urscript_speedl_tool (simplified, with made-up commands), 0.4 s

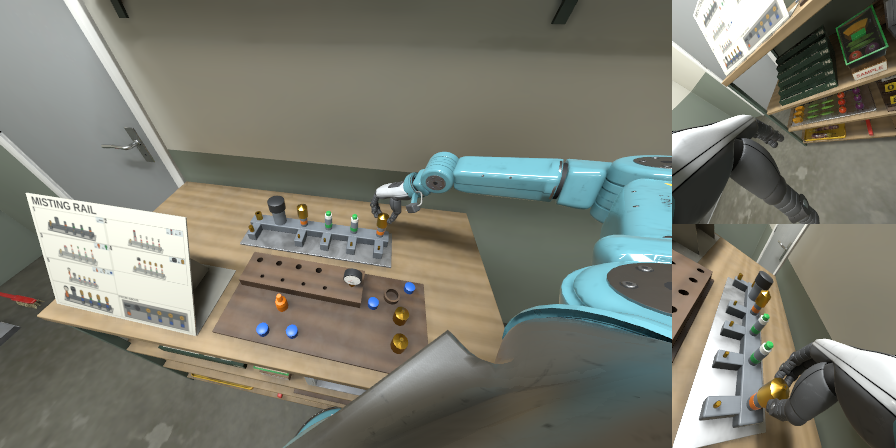R 144 463 487, 0 100 1, -68 0 73, 26, tips 15 27 124, 24 67 125, 7 67 125. L -399 684 -189, 0 100 0, 50 0 -87, 96, tips 15 12 123, 21 -106 124, 4 -106 125. Base. Head -30 46. Camera 1437, 0 71 70, 100 0 0

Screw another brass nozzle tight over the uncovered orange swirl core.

right: speedl(in_tool([0.001, 0.002, 0.000, 0.00, -0.03, 1.67]), a=5)
right: rq_move(226)
right: set_thumb([0.000, 0.000, 0.000])
right: set_index([0.000, 0.000, 0.000])
right: set_middle([0.000, 0.000, 0.000])
left: speedl(in_tool([0.000, 0.000, 0.000, 0.00, 0.00, 0.00]), a=5)
left: rq_move(0)
left: set_thumb([0.000, 0.000, 0.000])
left: set_index([0.000, 0.000, 0.000])
left: set_middle([0.000, 0.000, 0.000])
set_base([0.000, 0.000, 0.000])
set_head([0.00, 0.00])
